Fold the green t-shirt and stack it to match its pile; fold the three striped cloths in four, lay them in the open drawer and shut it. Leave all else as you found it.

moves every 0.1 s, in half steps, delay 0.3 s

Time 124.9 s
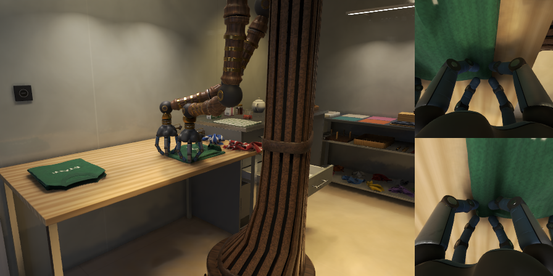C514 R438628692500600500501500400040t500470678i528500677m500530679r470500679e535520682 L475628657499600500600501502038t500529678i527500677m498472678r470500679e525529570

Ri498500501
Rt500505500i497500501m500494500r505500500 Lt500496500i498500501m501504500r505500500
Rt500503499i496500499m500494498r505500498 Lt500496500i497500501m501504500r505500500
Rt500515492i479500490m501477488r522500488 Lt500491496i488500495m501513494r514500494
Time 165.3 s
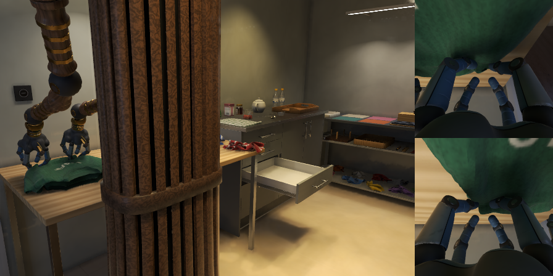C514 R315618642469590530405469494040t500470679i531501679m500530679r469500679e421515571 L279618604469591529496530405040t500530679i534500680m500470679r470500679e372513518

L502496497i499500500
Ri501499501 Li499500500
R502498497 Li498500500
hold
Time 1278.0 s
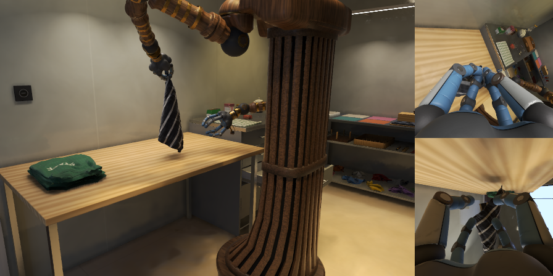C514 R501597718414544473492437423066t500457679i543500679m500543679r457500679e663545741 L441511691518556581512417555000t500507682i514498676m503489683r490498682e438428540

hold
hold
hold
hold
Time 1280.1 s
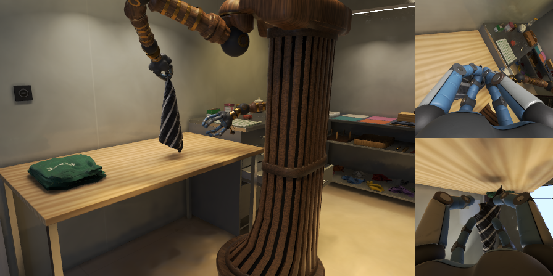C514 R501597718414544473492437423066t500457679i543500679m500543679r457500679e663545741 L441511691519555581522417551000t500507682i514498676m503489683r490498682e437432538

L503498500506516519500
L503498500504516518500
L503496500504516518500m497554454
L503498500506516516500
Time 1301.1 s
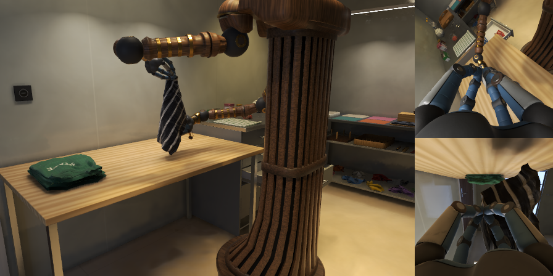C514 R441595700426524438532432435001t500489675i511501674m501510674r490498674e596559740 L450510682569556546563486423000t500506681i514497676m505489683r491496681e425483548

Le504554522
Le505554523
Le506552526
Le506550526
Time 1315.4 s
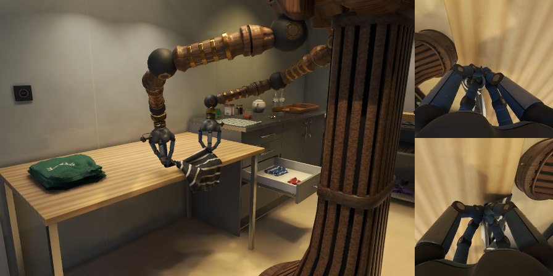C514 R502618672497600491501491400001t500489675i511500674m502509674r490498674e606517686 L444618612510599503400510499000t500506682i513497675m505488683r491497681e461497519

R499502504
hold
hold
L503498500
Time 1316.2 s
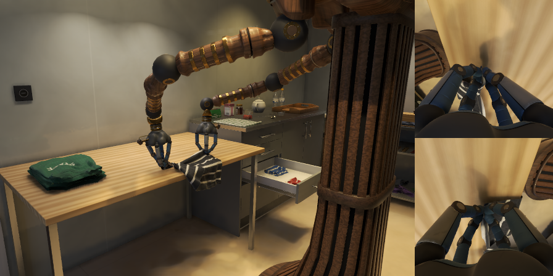C514 R498622676498599489501489401001t500489675i511500674m502509674r490498674e599519681 L440622616511599501401511499000t500506682i513497675m505488683r491497681e464502528

Re486496495
hold
hold
hold
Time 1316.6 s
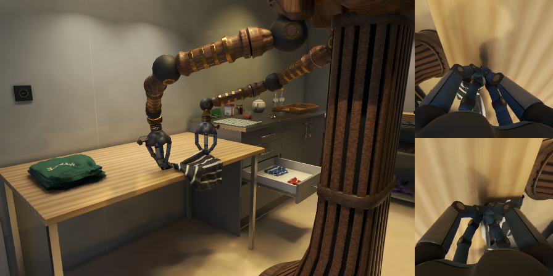C514 R498622676499599489501489401001t500489675i511500674m502509674r490498674e599519681 L440622616511599501401511499000t500506682i513497675m505488683r491497681e464502528

hold
hold
hold
hold
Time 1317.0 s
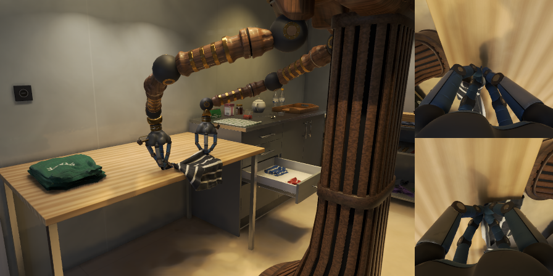C514 R498622676498599489501489401001t500489675i511500674m502509674r490498674e599518681 L440622616511599501401511499000t500506682i513497675m505488683r491497681e464502528

R503498500
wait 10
B501500500
B505500500
B511500500
R502500501498500499500 B517500500
B523500500
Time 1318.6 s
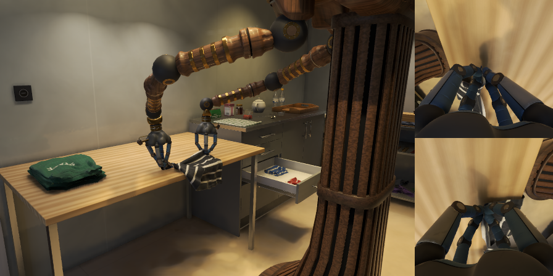C514 R498622676498599489501489401001t500489675i511500674m502509674r490498674e599518681 L440622616511599502401511499000t500506682i512497675m505488683r491497681e464502528

B528500499
L502498501 B531500499
B534500499
B537500500
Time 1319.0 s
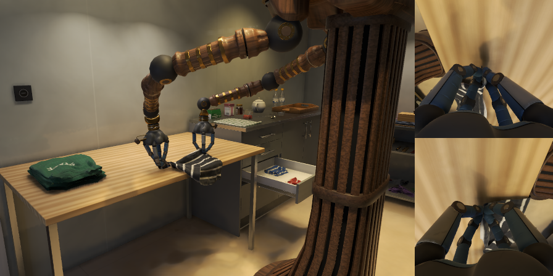C514 R493622681499599489501489401001t500489675i511500674m502509674r490498674e593518685 L435622621511599502401511499000t500506682i512497675m505488683r491497681e459502533

B538500500
B538500499
B537500499
B536500499
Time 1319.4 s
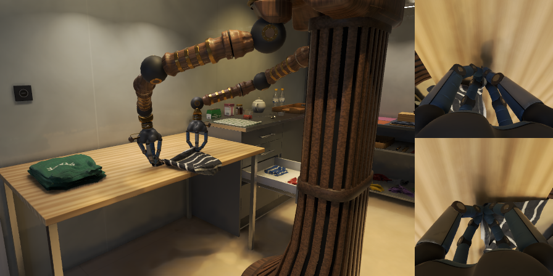C514 R482622692499599489501489401001t500489675i511500674m502509674r490498674e583518696 L424622633511599501401511499000t500507682i512497675m505488683r491497681e448502544

B533500500
B529500500
B525500499
B520500499
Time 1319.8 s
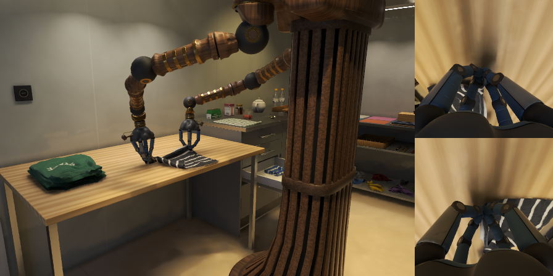C514 R471622704499599488501488401001t500489675i511500674m502509674r490498674e571518708 L412622645511599501401511499000t500507682i512497675m505488683r491497681e436502556

B515500500
B509500500
hold
hold
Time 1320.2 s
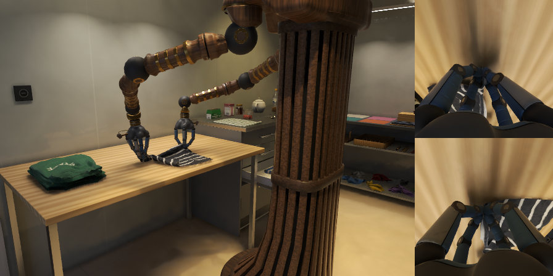C514 R463622712499599488500488401001t500489675i511500674m502509674r490498674e563518717 L405622652511599501401511499000t500507682i512497675m505488683r491497681e427502564

hold
hold
hold
hold
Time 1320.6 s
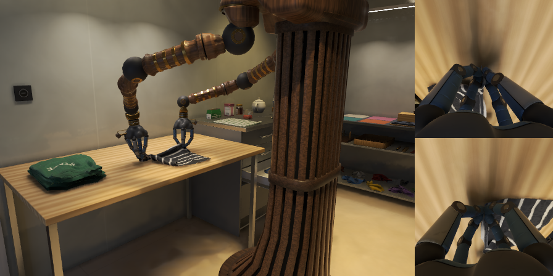C514 R461622714499599488501488401001t500489675i511500674m502509674r490498674e562518718 L403622655511599501401511499000t500507682i512497675m505488683r491497681e426502566

hold
hold
hold
hold
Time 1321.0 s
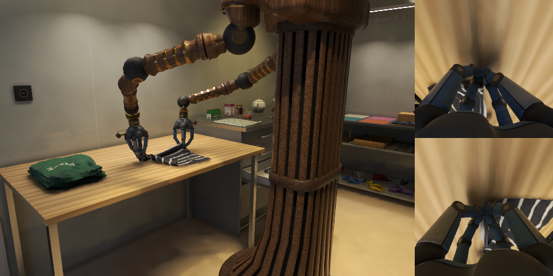C514 R461622714499599488501488401001t500489675i511500674m502509674r490498674e562518718 L403622655511599501401511499000t500507682i512497675m505488683r491497681e426502566

hold
hold
hold
R503502500502500504500 L503502500
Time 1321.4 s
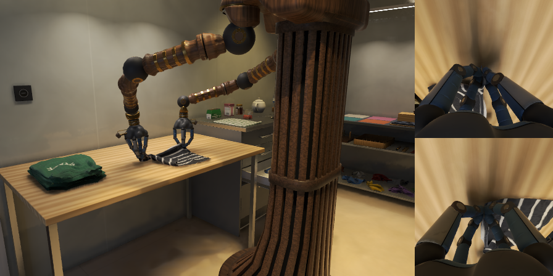C514 R461622714499599488501488401001t500489675i511500674m502509674r490498674e562518718 L403622655511599501401511499000t500507682i512497675m505488683r491497681e426502566

R506506499503500510500 L501506498
R507508497503500510500 L501508498
R504506501503500510500 L503508500500498500500i465503472m496553456
R503502500500500507500 L503506500t500471480i472503481m496544467r538503470
R503500500497500505500 L500500500t500490492i484503495m496522485r518503487
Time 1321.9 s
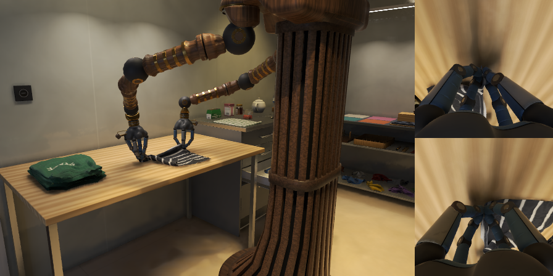C514 R461623714495599490501490400001t500489675i511500674m502509674r490498674e564519719 L402623654511599501401511499000t500507682i512497675m505488683r491497681e426503567

R503498500497500505500 Lt500506496i501503503m496496497r496503497
R503498500497500505500 Lt500504499i497502504m495502495r500502498
R504500501497500505500 Lt500507497i504502504m496497495r496502498
R504500501495500504500 L501498498t500502497i501501503m497500496r498501499
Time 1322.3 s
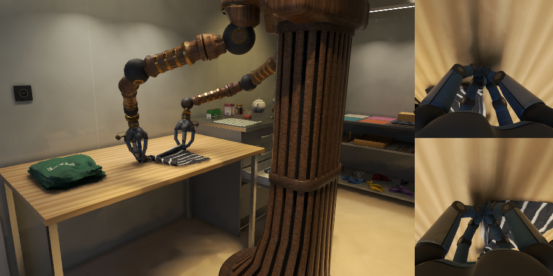C514 R461624714490599490501490401001t500489675i511500674m502509674r490498674e568521720 L402625655511599501401511499000t500508682i512498675m505489683r491498681e427504567

L500498500t500507496i507501501m497494496r492500498
R503500500498500503500 Lt500503498i504500500m498496498r495499499
R503500500497500505500 Lt500506501i507500499m499491500r492499500
R504498501495500504500 L501496498i506499499m501494502
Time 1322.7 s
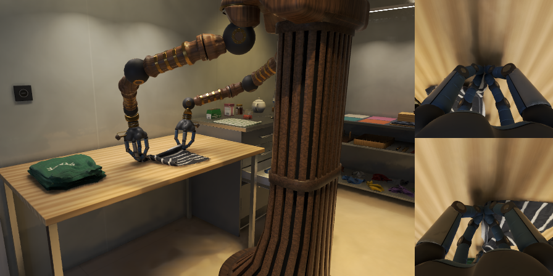C514 R461624714487598487502487401001t500489675i511500674m502509674r490498674e570522721 L402625654511599501401511498010t500515678i514500680m500486678r486501679e427504567

R503498500495500504500 Lt500508501i509499499m501491502r492500501
R503500500497500505500 Lt500504501i505500500m501496502r496500501
R504500501497500505500 Lt500507500i508500500m501493501r493500501
L500498500t500503500i504500500m501497501r497500500
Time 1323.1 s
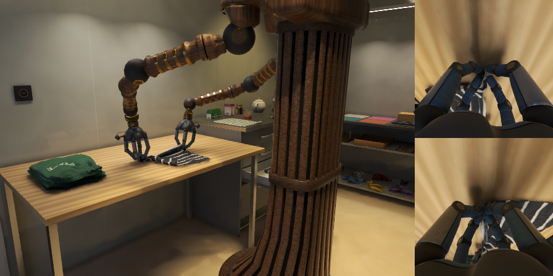C514 R461625714485598484502485401001t500489675i511500674m502509674r490498674e572523721 L401625655511599501401511499022t500521678i520500679m499479677r479500678e427504567

R503500500498498503500 Lt500507500i507500500m500493500r493500500
R503500500497498505500 L501496498t500502500i503500500m500497500r497500500
R503498500495500504500 L501484498502500504500t500505500i505500500m500495500r495500500
R503498500495500504500 L500470497504500505500t500502500
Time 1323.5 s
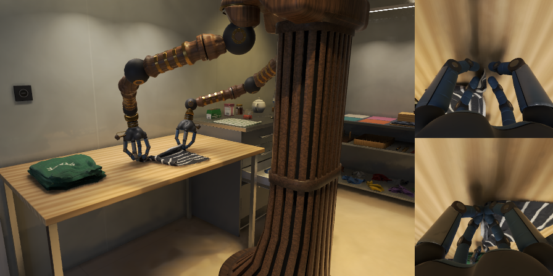C514 R461625714482597482503482402001t500489675i511500674m502509674r490498674e574525721 L401625655511599501401511498037t500528679i528500679m500472679r472500679e427504567

R504498498497500505500 L498466496504500505500t500503500i504500500m500496500r496500500
R504498501497500505500 L498466496504500505500t500503500i503500500r497500500
R503498500495500504500 L500468497505500503500r497500500
R503498500495500504500 L501464496505498503500t500502500i502500500m500498500
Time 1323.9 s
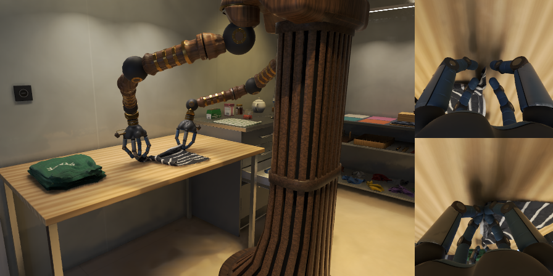C514 R461625714479596479504479402001t500489675i511500674m502509674r490498674e576526721 L401622654509600503400509499046t500533679i532500679m500468679r468500679e426501565

L519454494504488505500r498500500
L537442492503476507500t500502500i502500500m500498500r498500500
L546436491503472507500t500501500
L547436492503472507500t500502500i502500500m500498500
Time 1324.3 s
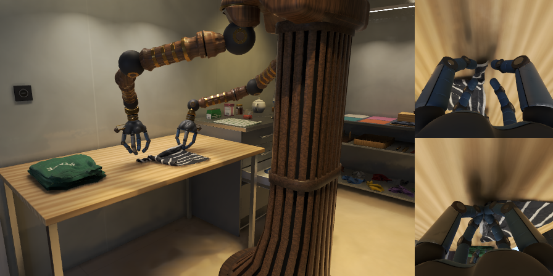C514 R461625714476594476504476403001t500489675i511500674m502509674r490498674e578528721 L400613654505600507400505497051t500536679i535500679m500465679r464500679e423496560

L546436491503472507500r499500500
L545438492503472507500i502500500m500498500r498500500
L545438492503472507500
L542442493501474506500r499500500
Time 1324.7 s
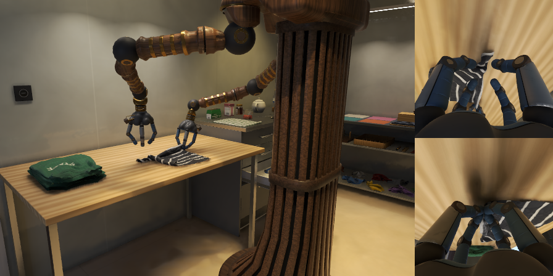C514 R461625714476594476504476403001t500489675i511500674m502509674r490498674e578528721 L410600652497600509403500476055t500538679i537500679m500463679r463500679e421484552

L526464494500484503500
L511488498
hold
hold
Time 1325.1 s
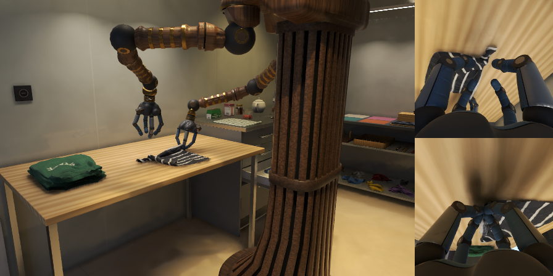C514 R461625714476594475504476403001t500489675i511500674m502509674r490498674e578528721 L418587650490599510410495457057t500538679i539500679m500461679r461500679e420473549

hold
hold
hold
R504496498 L503496500
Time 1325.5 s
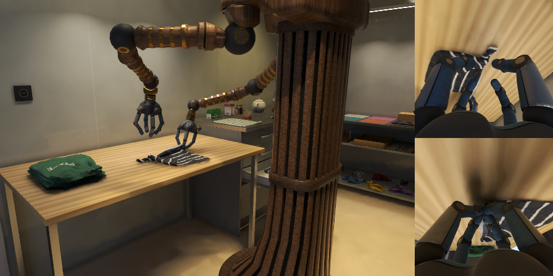C514 R461625714476594476504476403001t500489675i511500674m502509674r490498674e578528721 L418587650490599510410495456057t500538679i539500679m500461679r461500679e420472549

R504498498
hold
hold
hold
hold
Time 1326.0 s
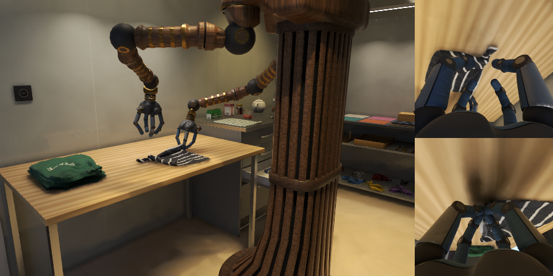C514 R461625714476594476504476403001t500489675i511500674m502509674r490498674e578528721 L418586650490599510410495456057t500538679i539500679m500461679r461500679e420472548

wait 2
L507500500501498498500
L511504498501498496500
L516508499502496494500
L521510498504494491500
L524512497505494489500
L528514498506492487500
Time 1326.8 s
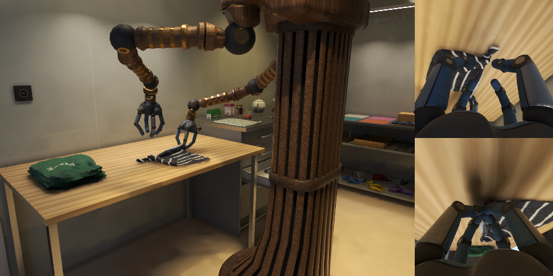C514 R461625714476594476504476403001t500489675i511500674m502509674r490498674e578528721 L420587650492599510411498455057t500538679i539500679m500461679r461500679e420472548

L533514499507490483500
L537516499508488481500e502532487
L539516501509486480500e503534485
L543516501511484478500e505542479
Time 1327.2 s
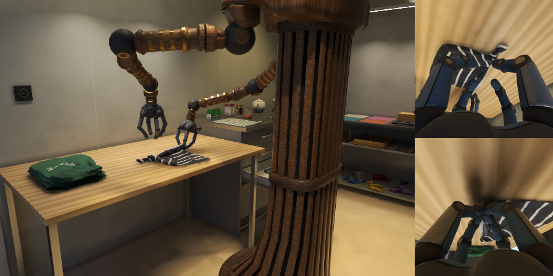C514 R461625714476594476504476403001t500489675i511500674m502509674r490498674e578528721 L425591650501599514414508450057t500538679i539500679m500461679r461500679e420477545

L545514505512482476500e506544477
L549512508513482475500e507544476
L549508508512480472500e510550468
L551504511514478470500e513556468
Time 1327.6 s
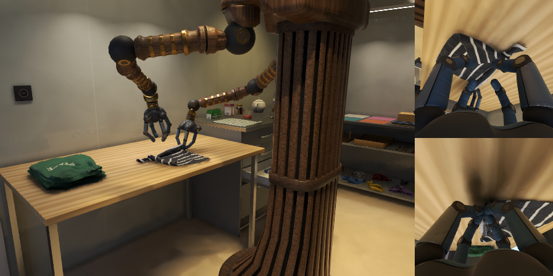C514 R461625714476594476504476403001t500489675i511500674m502509674r490498674e578528721 L434594651514596523423525442057t500538679i539500679m500461679r461500679e421484539

L550500516515476469500e516558467
L548494519516474467500e519560467
L545490522517472466500e523562465
L541484525518470464500e525564464
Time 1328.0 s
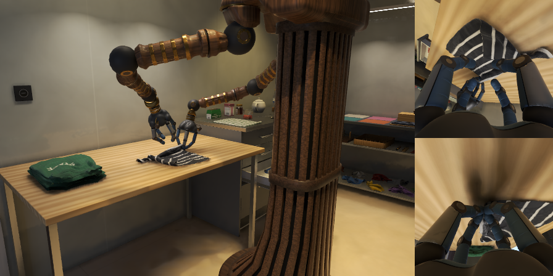C514 R461625714476594476504476403001t500489675i511500674m502509674r490498674e578528721 L445596654530589536441547434057t500538679i539500679m500461679r461500679e423494532

L535478527519468462500e530566465
L528474530518466461500e534568465
L520468531519466459500e539570466
L512462531519464459500e541572466
